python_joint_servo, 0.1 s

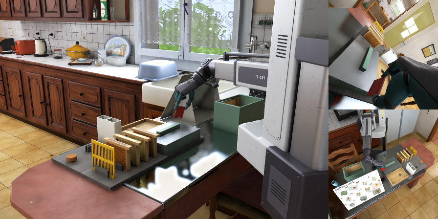R joints -11 86 131 49 -84 -111, 627 260 136, 18 25 -95, -39 91 16, 25, tips 15 13 122, 15 73 123, 7 33 70, -8 28 64, -17 31 56. Torso joints 696. Base. Camera -732 641 550, 93 -21 -29, -22 -98 0
arm.servo_j([-0.188, 1.499, 0.131, 0.850, -1.474, -1.932])
arm.gripper.move(0.025)
arm.move_thumb(0.015, 0.013, 0.122)
arm.move_index(0.015, 0.073, 0.123)
arm.move_middle(0.007, 0.033, 0.070)
arm.move_ring(-0.008, 0.028, 0.064)
arm.move_little(-0.017, 0.031, 0.056)
torso.move(0.696)
base.move(0.000, 0.000, 0.000)

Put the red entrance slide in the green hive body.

arm.servo_j([-0.147, 1.506, 0.167, 0.720, -1.568, -1.957])
arm.gripper.move(0.010)
arm.move_thumb(0.015, 0.021, 0.121)
arm.move_index(0.017, 0.058, 0.121)
arm.move_middle(0.007, 0.032, 0.071)
arm.move_ring(-0.008, 0.028, 0.063)
arm.move_little(-0.017, 0.031, 0.057)
